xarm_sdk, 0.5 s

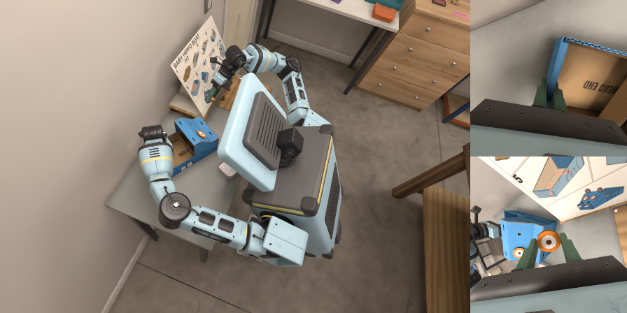R 517 -259 1055, 30 44 -85, -9 -87 -48, 44. L 611 66 906, 0 0 -100, -50 -86 0, 9. Base. Camera 227 457 1881, 8 -49 -87, -93 -36 12
right.set_servo_cartesian([516.9, -258.7, 1055.1, -150.5, -12.8, -13.2])
right.set_gripper_position(340)
left.set_servo_cartesian([611.5, 66.0, 905.8, -179.9, 0.2, -30.1])
left.set_gripper_position(68)
base.move(0.0, 0.0, 0.0)

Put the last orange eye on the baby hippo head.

right.set_servo_cartesian([537.4, -137.3, 1031.2, -138.4, -14.0, -15.4])
right.set_gripper_position(317)
left.set_servo_cartesian([611.8, 66.0, 906.3, -180.0, 0.1, -30.2])
left.set_gripper_position(0)
base.move(0.0, 0.1, 0.0)
